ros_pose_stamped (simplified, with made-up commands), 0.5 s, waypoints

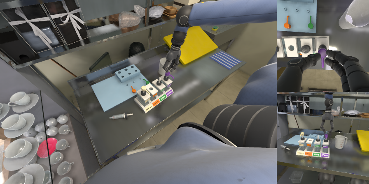R 607 -508 246, 0 0 -100, 17 -98 0, 12, tips 0 -17 177, 15 18 178, -15 17 178. Head -24 53. Camera 123 -39 806, 55 -23 -80, -40 -92 0
pose: {position: {x: 0.6075, y: -0.5077, z: 0.2457}, orientation: {x: -0.996, y: -0.088, z: -0.001, w: 0.001}}
gripper: {position: 0.0121}
thumb: {thumb_x: 0.0000, thumb_y: -0.0171, thumb_z: 0.1766}
index: {index_x: 0.0152, index_y: 0.0184, index_z: 0.1778}
middle: {middle_x: -0.0152, middle_y: 0.0166, middle_z: 0.1780}
head: {pan: -0.411, tilt: 0.929}

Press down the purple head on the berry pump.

pose: {position: {x: 0.6080, y: -0.5074, z: 0.2419}, orientation: {x: -0.997, y: -0.079, z: -0.003, w: 0.000}}
gripper: {position: 0.0000}
thumb: {thumb_x: 0.0000, thumb_y: -0.0091, thumb_z: 0.1766}
index: {index_x: 0.0152, index_y: 0.0099, index_z: 0.1779}
middle: {middle_x: -0.0152, middle_y: 0.0074, middle_z: 0.1781}
head: {pan: -0.410, tilt: 0.928}
